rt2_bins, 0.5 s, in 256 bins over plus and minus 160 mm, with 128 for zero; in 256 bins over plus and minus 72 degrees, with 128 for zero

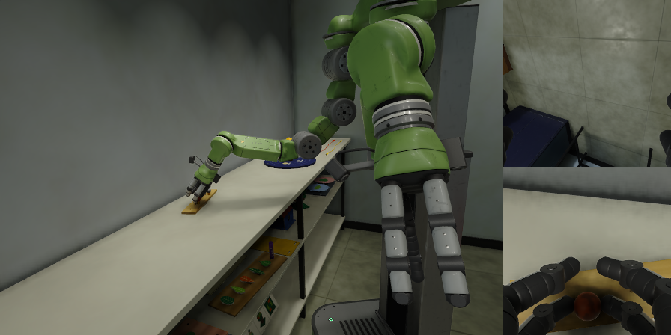R 661 -207 45, 54 -21 -81, -36 -93 0, 13, tips 19 -13 147, 18 16 146, -18 19 147, -18 -19 147. L 293 675 246, 4 49 -87, -54 -72 -43, 126, tips 18 74 147, 18 -74 147, -18 -74 147, -18 74 147. Base. Camera 470 925 437, -3 -97 -25, -100 5 -7

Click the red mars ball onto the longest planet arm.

0 128 128 127 128 128 128 255 128 133 128 128 124 128 128 129 128 128 128 128 128 128 128 128 128 128 0 128 128 128 128 128 128 128 128 128 128 128 128 128 128 128
